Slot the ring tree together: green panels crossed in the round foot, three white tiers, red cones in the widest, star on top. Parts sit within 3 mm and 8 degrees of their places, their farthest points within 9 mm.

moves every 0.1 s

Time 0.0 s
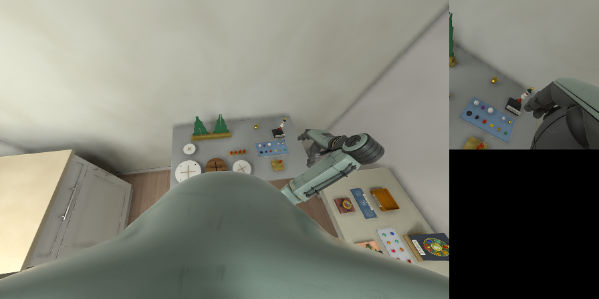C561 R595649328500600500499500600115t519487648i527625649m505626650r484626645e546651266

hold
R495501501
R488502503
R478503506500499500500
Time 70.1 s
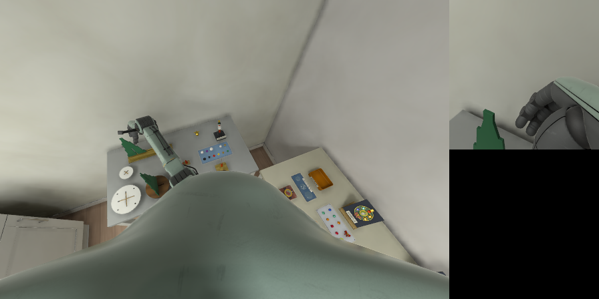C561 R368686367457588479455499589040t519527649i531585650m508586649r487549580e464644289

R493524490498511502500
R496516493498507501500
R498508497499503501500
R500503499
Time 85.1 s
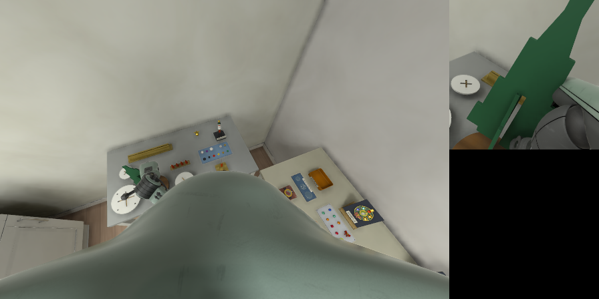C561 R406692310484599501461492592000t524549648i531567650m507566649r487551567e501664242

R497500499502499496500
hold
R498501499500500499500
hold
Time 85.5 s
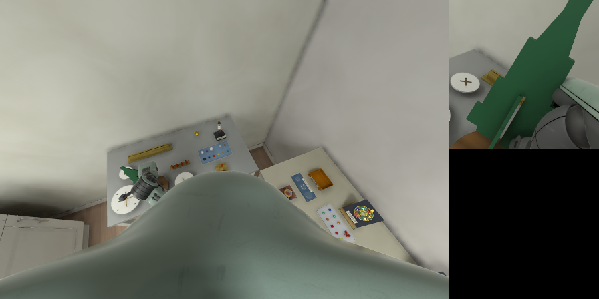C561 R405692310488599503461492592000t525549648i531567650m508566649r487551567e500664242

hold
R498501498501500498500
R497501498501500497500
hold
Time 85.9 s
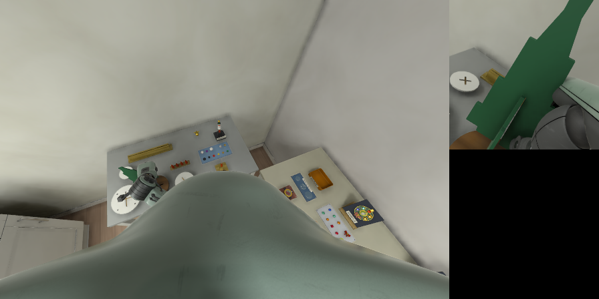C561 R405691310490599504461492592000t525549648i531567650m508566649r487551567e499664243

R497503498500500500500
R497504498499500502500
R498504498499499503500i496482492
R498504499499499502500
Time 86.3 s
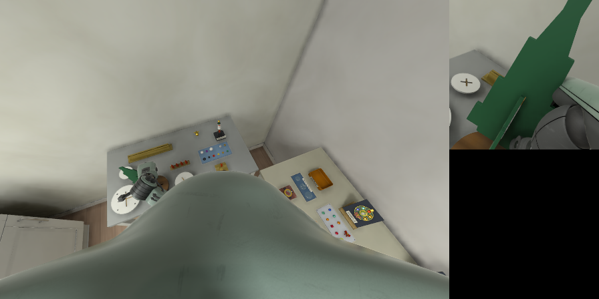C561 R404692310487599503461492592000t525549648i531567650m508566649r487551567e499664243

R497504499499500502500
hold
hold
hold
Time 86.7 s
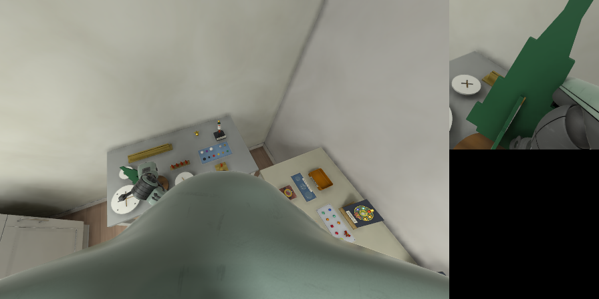C561 R404692310485599502461492592000t525549648i531567650m508566649r487551567e500664242

R498502498500500498500
R497502498501500498500
R498502499
R499503499500499501500
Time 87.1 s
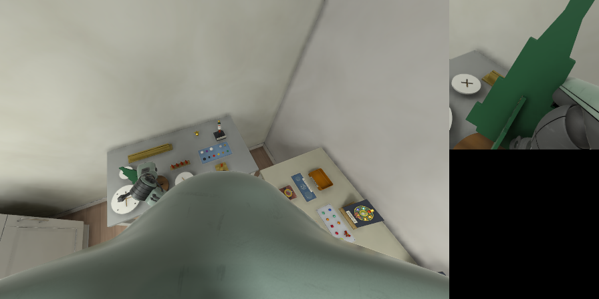C561 R404692310487599503461492592000t524549648i531567650m508566649r487551567e499664243

R499504500499499502500
R499505500499499502500
R499506499
R500508500
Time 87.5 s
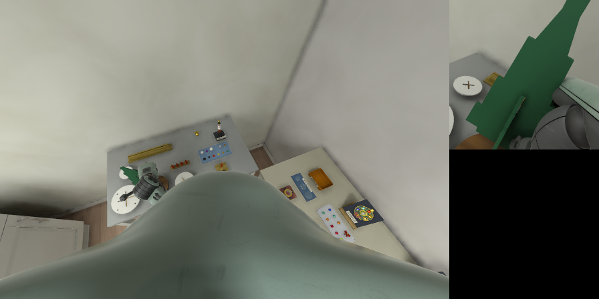C561 R403693310484599502460491591000t525549648i531567650m508566649r487551567e500664242

R501510500
R502511500
R501508500
hold
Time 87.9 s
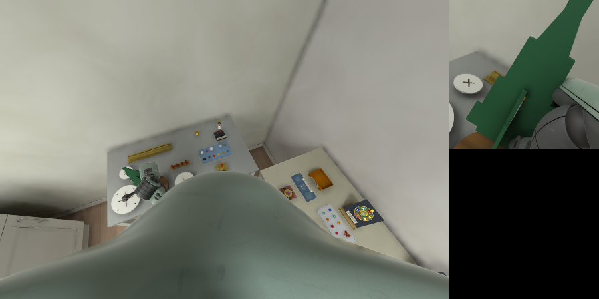C561 R404695310484599502460492591000t525549648i531567650m508566649r487551567e502664242

Rt501529487i495481492m499491496
hold
R501504500
R502509501499500501500i498482493
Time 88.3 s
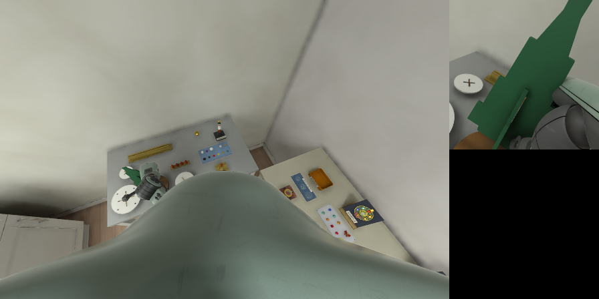C561 R404695310483599502460491591000t524549648i528567650m508566649r487551567e502664242

R504515502499500502500
R505519502499500502500
R505522502500500502500
R504526501500500501500
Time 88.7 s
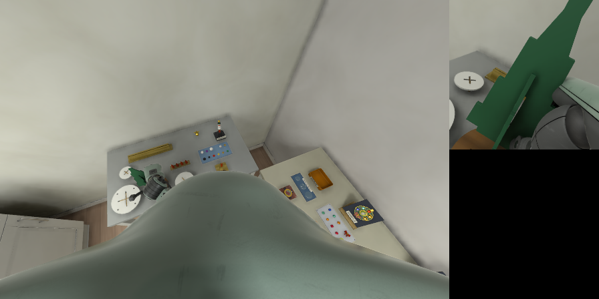C561 R405702311479598501460490591000t525549648i530567650m508566649r487551567e505664240

R503529500
R502531500
R501530500
R501526500
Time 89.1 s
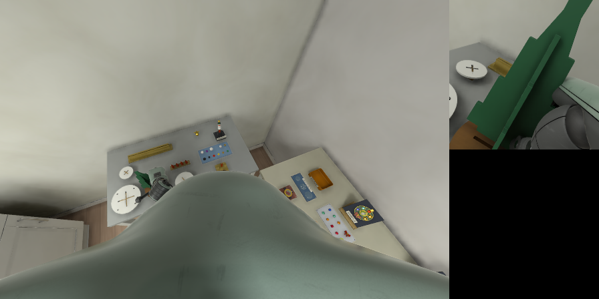C561 R406712311479598501460491591000t525549648i530567650m508566649r487551567e507664238

R501520499
R501513499
hold
hold
hold
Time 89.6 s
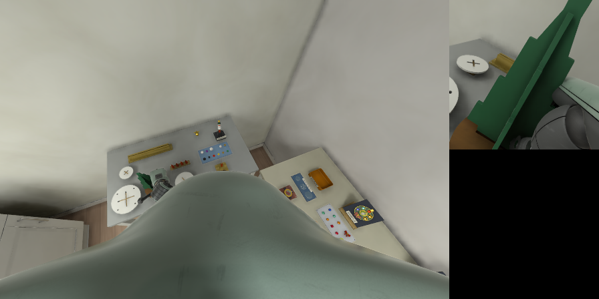C561 R406716311479598501460491591000t525549648i530567651m508566649r487551567e507664238

R500504500500499500500t500529487i497481492
R500505500500498500500
R500505500500498500500
R500506500500498499500
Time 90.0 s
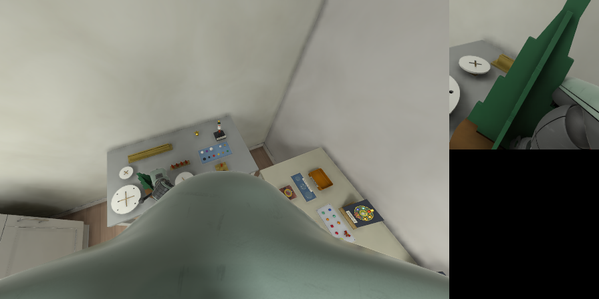C561 R406716311478598500459490590000t524549648i530567651m508566649r487551567e507664238

R500505499500498499500
R500504499
hold
hold
R500505499500500500500
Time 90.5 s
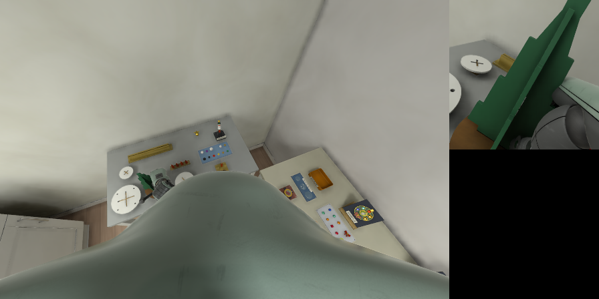C561 R406717311478598500457491590000t524549648i530567651m508566649r487551567e507664238

R500506499
R500507499500499500500
R500508499
R500508499
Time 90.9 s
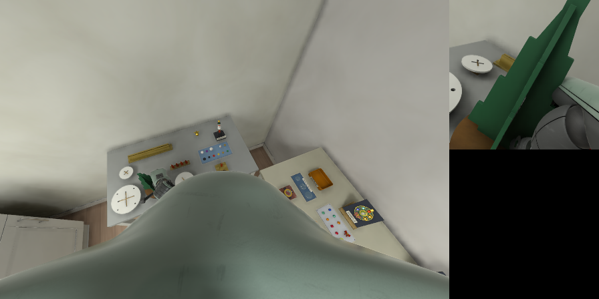C561 R406717311477597500456490589000t524549648i530567651m508566649r487551567e507664238

R500508498499502499500
R500509499499501499500
R500507499
R500506499
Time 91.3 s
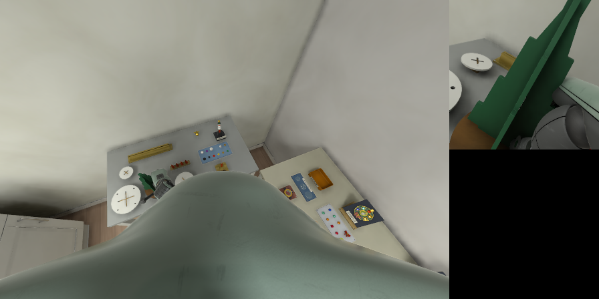C561 R406719311477597499457491590000t524549648i530567651m508566649r487551567e507664238

hold
hold
hold
R500506499
R500509499
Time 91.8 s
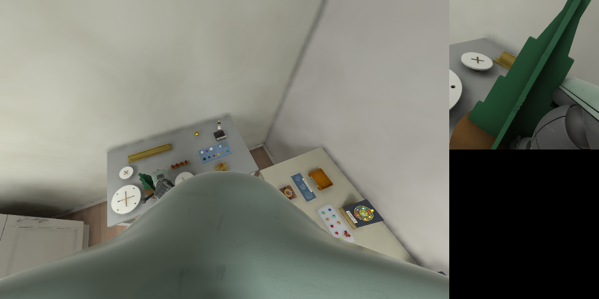C561 R406720311477597499457491590000t524549648i530567651m508566649r487551567e507664238

hold
R500506499m500492497
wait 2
R500503499
R500499499500500500500
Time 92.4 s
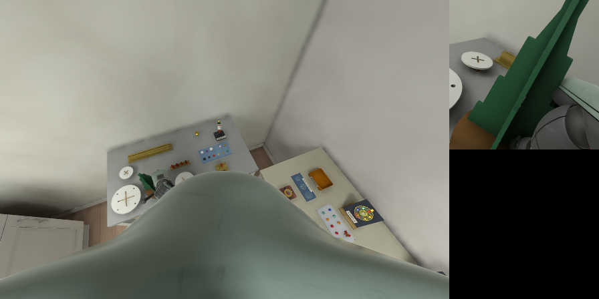C561 R406720311478597499457491590000t524549648i530567651m509566649r487551567e507664238

hold
hold
hold
Rt499515494i499490496m499496498
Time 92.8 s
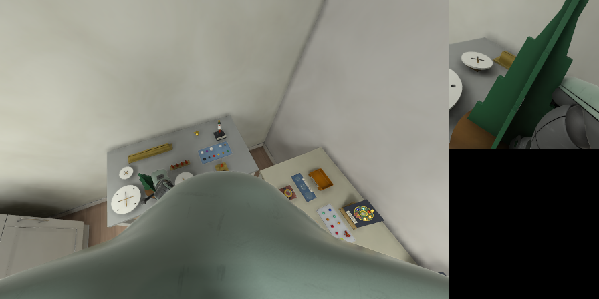C561 R406720311478597500457491590000t524549648i530567651m509566650r487551567e507664238

Rt500499500i500499500m500499500
Ri500501500m500501500
hold
Rt500500499m500501500
Rt500499500i499501500m500501500
Rt499495500i499504500m500505500r500500501
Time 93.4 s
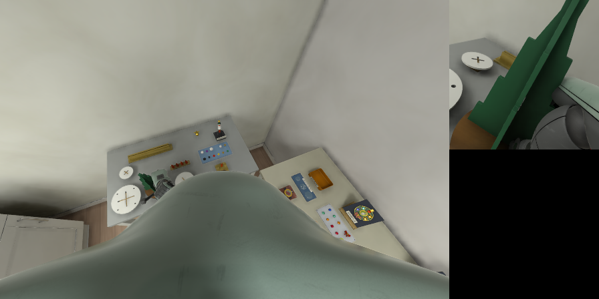C561 R406720311477597499457491590004t525546648i529570651m509569650r487551567e507664238

Rt497491500i500509499m500509499r500498506
Rt496490500i501507499m499508500r500497508
Ri501503499m499504500r500497508
Rt498497500i501500500r500499506
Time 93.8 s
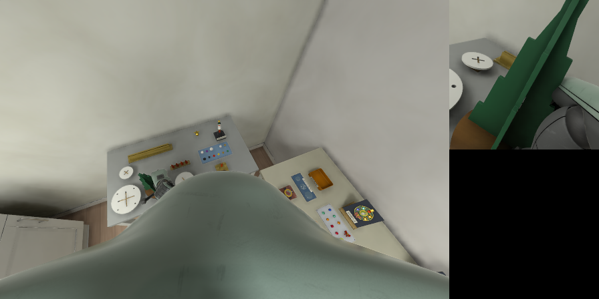C561 R406720311477597499457491590022t521537648i530577650m508577650r487548575e507664238

Rr500500504
R503497501r500501503
R508493504
R514487507t499500500r500500501
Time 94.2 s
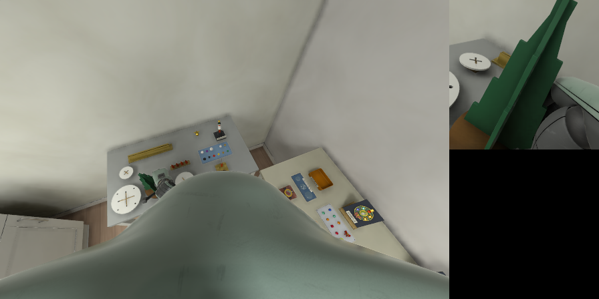C561 R409718312477597499457491590022t520536648i530577650m508577650r487549580e508664237

R520479510
R522474510
R520472509
R516475508
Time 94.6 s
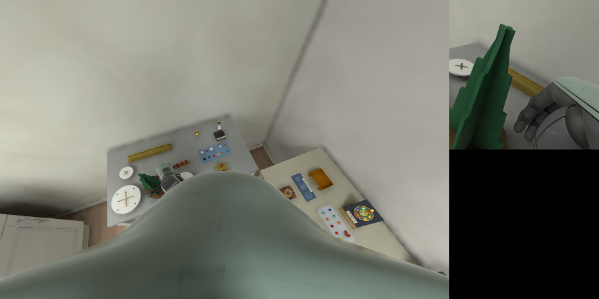C561 R417706316477597500457490590022t519536648i530577650m508577650r487548580e511663234

R510482506
R506490503
hold
hold
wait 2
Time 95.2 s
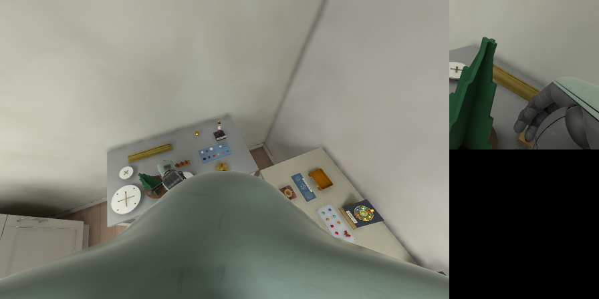C561 R420702317477597499457491590022t519536648i530577650m508577650r487548580e511663233

hold
R499500501
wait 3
Rt500498501i500502501m500499500
Rt500488503i499514503m499492495
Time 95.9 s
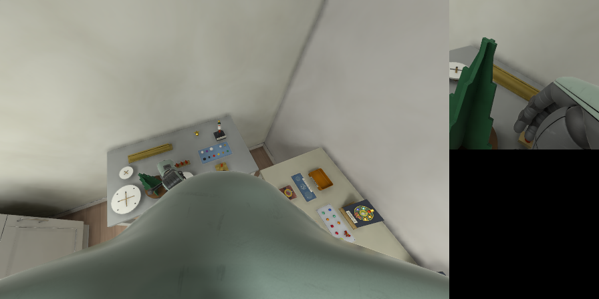C561 R420702317477597499457491590023t519535649i531578650m508577650r487548580e511663233

Rt500473503i496530503m498478473
Rt500462500i492538499m499477454
Rt501467497i494531495m500488452
Rt500478496m501500474
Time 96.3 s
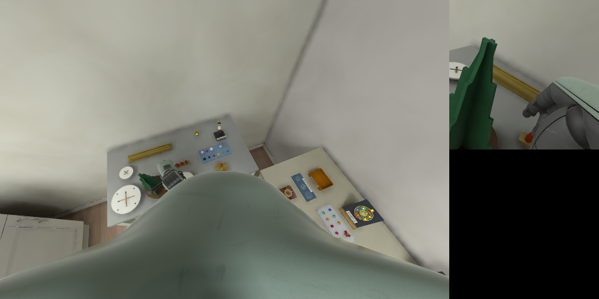C561 R420702317477597499457491590068t520497650i524617651m506552602r487548580e511663233

Ri496508497m501500488
Rm501499495
hold
R500500503500500498500t500504501i499497500
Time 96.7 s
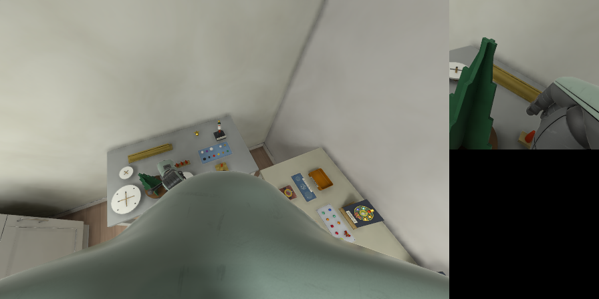C561 R420702317477597499457491590080t519487648i520622650m508552590r487548580e511663233

R501502509502500495500t500508501i499493500
R501505517504499491500t500510501i499491500
R502508524506498487500t500510500i500493499
R502508528507498485500t500510500i500493500
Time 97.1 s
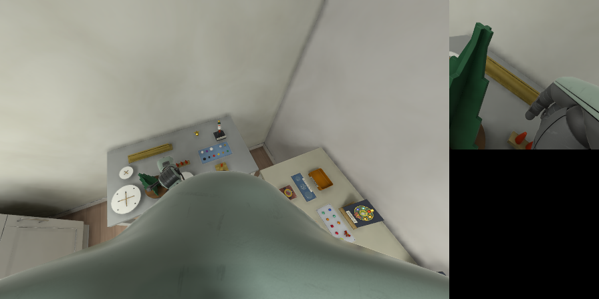C561 R421704325490599505455491589064t520499649i519611650m508552590r487548580e505664238

R503509530508499484500t500510500i500492500
R503509530508499484500t500511500i500490500
R503509528508498484500t500511500i500490500
R502508524507498486500t500510500i500490500
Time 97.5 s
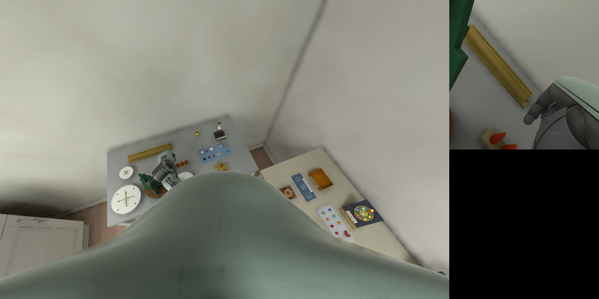C561 R423709338514598516451493587044t520512649i519599650m508552590r487548580e497664247

R501505517505499490500t500509500i500490500
R501503510503500494500t500509500i500490500
Rt500509500i501489500
Rt500510500i500494500
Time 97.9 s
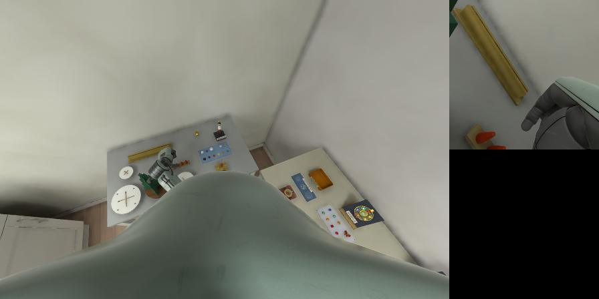C561 R424710344524595521449494586026t519524649i520586650m508552589r487548580e493663250

Rt500509500i501494500
Rt500502499i500494499
Rt501510497i502484496m500500497r500500497
R501503500t500502500i500499500m500501500r500501500
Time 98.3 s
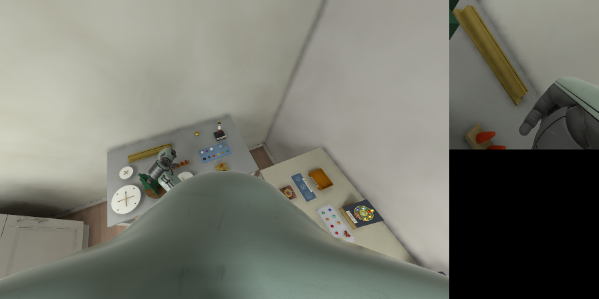C561 R424710343524595521449494586016t520531648i520579650m508552589r487548580e493663250

R501509500t500504500i500498500r500500499
R502517501t500509498i501493498m500500498r500500498
R502523501t500498500i500503500m500500501r500500501
R501522501t500496501r500500502
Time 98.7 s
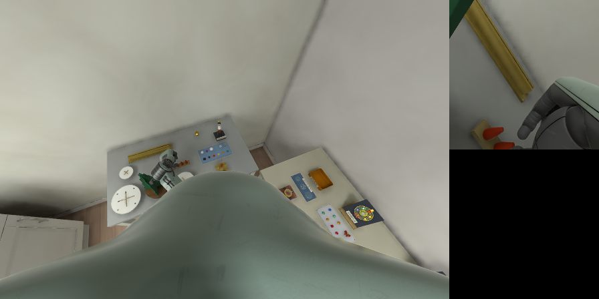C561 R425717344524595521449494586003t520539647i522571648m508552588r487549578e493663250

R501517500i499508502
R500510500i499503501
hold
R500500500
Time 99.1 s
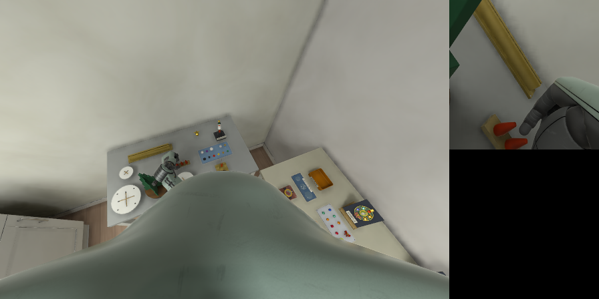C561 R425722344524595521449494586013t520534648i520579650m508553590r487549580e493663250

hold
hold
Rt500504500i501497500
Rt500505500i501495500
hold
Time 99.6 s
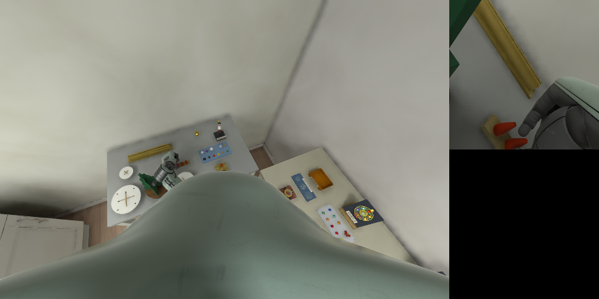C561 R425722344524595521449494586009t520536649i521577650m508553590r487549580e493663250

Rt500504500i500496500
Rt500503500i500496500
Rt499504500i500496500
Rt499504500i500495500
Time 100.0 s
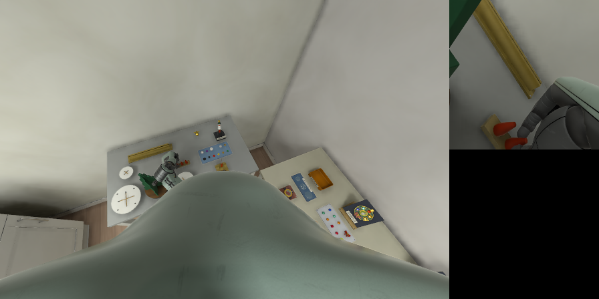C561 R425722344524595521449494586002t519541649i521571650m508553590r487549580e493663250

Rt500504500i501495500
Rt500501499i500498499
Rt501505498i501495498m500500498r500500498
Rt501509497i501492497m500499496r500500496
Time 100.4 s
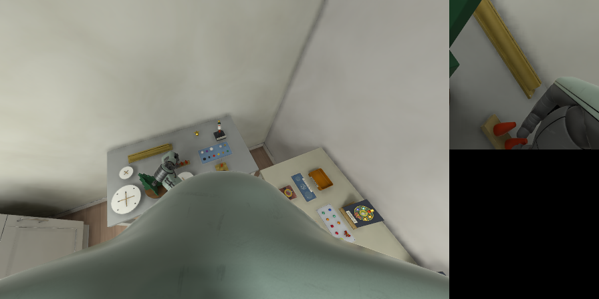C561 R425722344524595521449494586000t519542648i521570650m508553589r487549579e493663250

Rt501510497i501491497
R500499500m500500496r500500496
R500497500m500500496r500500497
R500494500m500500496r500500497
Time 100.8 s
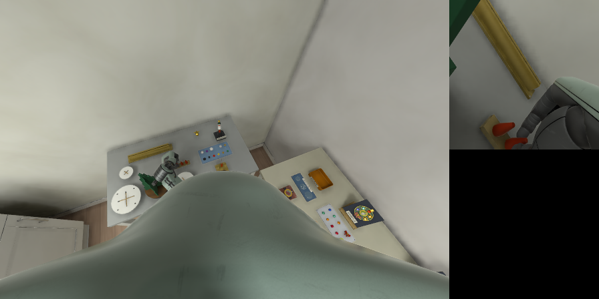C561 R425721344524595521449494586000t519543648i522569650m508552583r487549574e493663250

R500492500m500500496r500501497
R500492500
R500491500m500500496r500501497
R500493500
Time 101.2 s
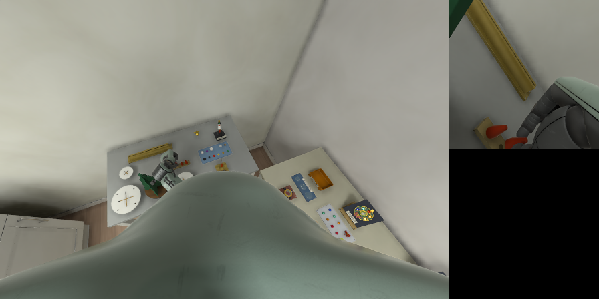C561 R425718344524595521449494586000t519543648i522569650m508553579r487550571e493663249

R500497500m500501497r500501497
hold
hold
R501494494500499500500
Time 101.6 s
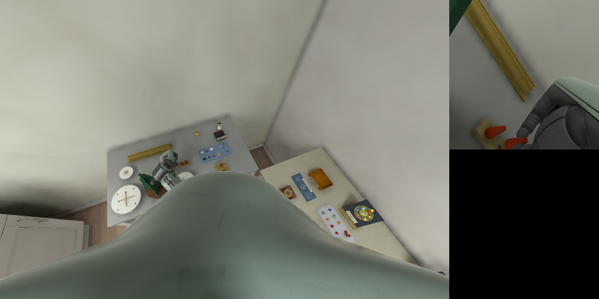C561 R425717344524595521449494586000t519543648i522569650m508554577r487551568e493663249

R501488487
R502481479
R503474472500499500500
R503469466499498500500
